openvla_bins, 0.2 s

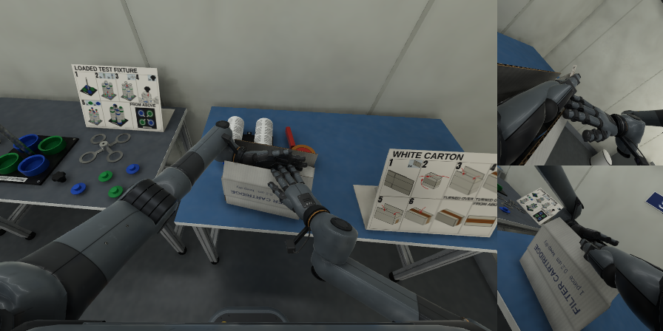R 115 108 650, -11 26 96, -28 -94 22, 27, tips 58 103 74, 33 143 96, 6 150 105, -22 144 97. L 89 36 623, 43 71 -56, -90 34 -25, 26, tips 58 -103 74, 33 -141 99, 6 -149 106, -22 -144 97. Base. Head 0 52. Camera 1518, 0 -62 -78

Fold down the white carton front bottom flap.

128 128 128 128 128 128 65 128 128 128 128 128 129 128 129 127 128 128 128 128 128 128 128 128 128 69 128 128 128 128 128 128 128 128 128 128 128 128 128 128 128 128 128
